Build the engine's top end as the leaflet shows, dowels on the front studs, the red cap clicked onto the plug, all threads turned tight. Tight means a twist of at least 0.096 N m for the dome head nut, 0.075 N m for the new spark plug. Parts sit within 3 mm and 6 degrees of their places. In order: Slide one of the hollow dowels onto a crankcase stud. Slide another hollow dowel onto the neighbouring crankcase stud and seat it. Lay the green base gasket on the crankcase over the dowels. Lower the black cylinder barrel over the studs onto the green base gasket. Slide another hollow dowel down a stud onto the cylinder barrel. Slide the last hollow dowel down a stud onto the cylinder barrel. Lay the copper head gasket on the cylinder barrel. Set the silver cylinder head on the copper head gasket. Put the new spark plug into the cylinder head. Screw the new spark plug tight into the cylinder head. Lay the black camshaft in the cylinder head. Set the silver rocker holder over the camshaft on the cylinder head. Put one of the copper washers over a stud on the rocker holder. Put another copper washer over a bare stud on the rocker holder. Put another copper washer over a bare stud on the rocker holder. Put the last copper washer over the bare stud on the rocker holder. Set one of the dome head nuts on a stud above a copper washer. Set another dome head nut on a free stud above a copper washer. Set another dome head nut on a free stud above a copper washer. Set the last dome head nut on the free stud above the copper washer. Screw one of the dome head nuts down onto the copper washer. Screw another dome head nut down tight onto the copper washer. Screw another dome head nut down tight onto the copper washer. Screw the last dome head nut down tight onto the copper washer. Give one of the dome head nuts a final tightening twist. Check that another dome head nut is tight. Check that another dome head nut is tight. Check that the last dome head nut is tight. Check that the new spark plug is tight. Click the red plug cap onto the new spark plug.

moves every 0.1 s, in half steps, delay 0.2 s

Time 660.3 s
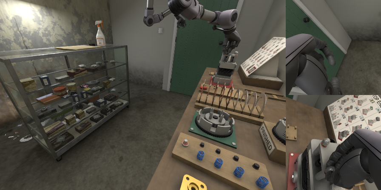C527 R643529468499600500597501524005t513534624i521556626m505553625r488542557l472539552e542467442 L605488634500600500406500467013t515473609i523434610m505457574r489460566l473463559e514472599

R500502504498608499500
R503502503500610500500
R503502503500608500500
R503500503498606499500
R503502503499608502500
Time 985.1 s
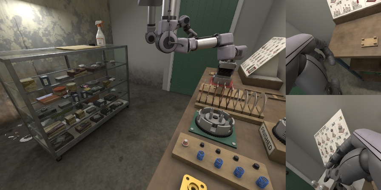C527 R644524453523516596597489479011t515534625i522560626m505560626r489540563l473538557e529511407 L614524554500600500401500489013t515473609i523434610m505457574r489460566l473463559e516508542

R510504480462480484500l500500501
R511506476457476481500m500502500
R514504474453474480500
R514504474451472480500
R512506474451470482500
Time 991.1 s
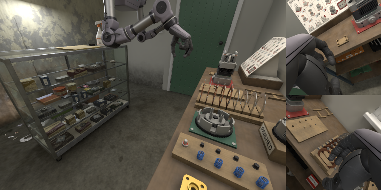C527 R545525409500600500597500476036t515521624i523572625m505572625r489540566l473538560e452509442 L591524557500600500405500532013t515473609i523434610m505457574r489460566l473463559e498508586

R488496493500510500500
R495498495
hold
hold
E499501
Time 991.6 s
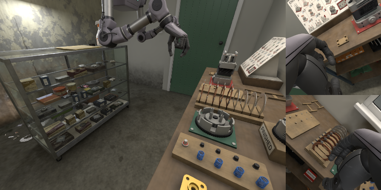C527 R542524407500600500595500468036t515521624i523572625m505572625r489540566l473538560e449508441 L591524557500600500405500532013t515473609i523434610m505457574r489460566l473463559e498508586

E487502
E464505
E434508
E403512
E377515
E356518
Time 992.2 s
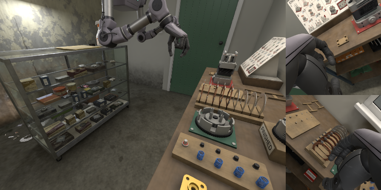C527 R542524407500600500595500468036t515521624i523572625m505572625r489540566l473538560e449508441 L591524557500600500405500532013t515473609i523434610m505457574r489460566l473463559e498508586

E344520
E340520
E343520
E354518
E373516
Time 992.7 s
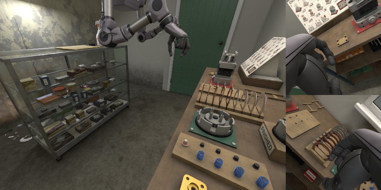C527 R542524407500600500595500468036t515521624i523572625m505572625r489540566l473538560e449508441 L591524557500600500405500532013t515473609i523434610m505457574r489460566l473463559e498508586

E399513
E431509
hold
hold
hold
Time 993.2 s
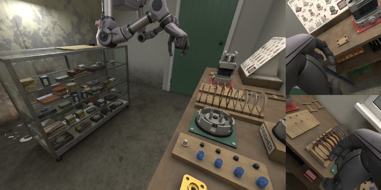C527 R542524407500600500595500468036t515521624i523572625m505572625r489540566l473538560e449508441 L591524557500600500405500532013t515473609i523434610m505457574r489460566l473463559e498508586

hold
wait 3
E503499
E519497
E544494
E576491
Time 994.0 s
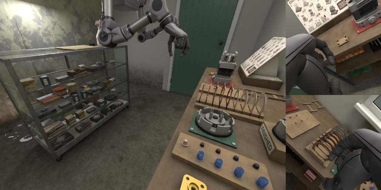C527 R542524407500600500595500468036t515521624i523572625m505572625r489540566l473538560e449508441 L591524557500600500405500532013t515473609i523434610m505457574r489460566l473463559e498508586

E605487
E630484
E649481
E660480
E662480
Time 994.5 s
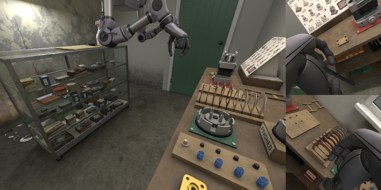C527 R542524407500600500595500468036t515521624i523572625m505572625r489540566l473538560e449508441 L591524557500600500405500532013t515473609i523434610m505457574r489460566l473463559e498508586

E655481
E640483
E618485
E591488
E558492
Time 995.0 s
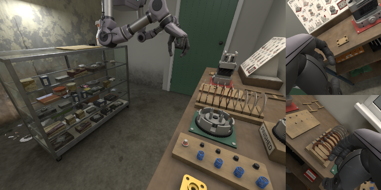C527 R542524407500600500595500468036t515521624i523572625m505572625r489540566l473538560e449508441 L591524557500600500405500532013t515473609i523434610m505457574r489460566l473463559e498508586

hold
hold
hold
hold
hold
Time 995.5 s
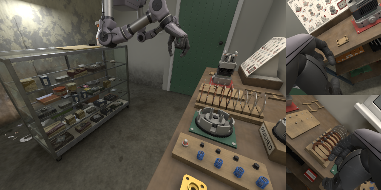C527 R542524407500600500595500468036t515521624i523572625m505572625r489540566l473538560e449508441 L591524557500600500405500532013t515473609i523434610m505457574r489460566l473463559e498508586

hold
hold
R497500503
R493500504
R491500504500502502500
R493500504
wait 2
